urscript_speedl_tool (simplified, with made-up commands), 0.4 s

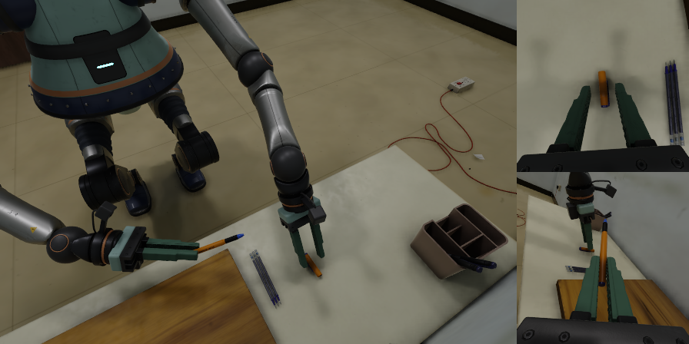R -136 504 220, 99 11 -2, 3 -36 -93, 9. L 107 592 244, 25 86 -45, -88 1 -48, 34. Camera 627, -1 77 64, 100 2 0

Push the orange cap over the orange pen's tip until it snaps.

right: speedl(in_tool([0.000, 0.000, 0.000, 0.00, 0.00, 0.00]), a=5)
right: rq_move(255)
left: speedl(in_tool([-0.005, -0.001, 0.013, 0.00, 0.01, -0.03]), a=5)
left: rq_move(145)
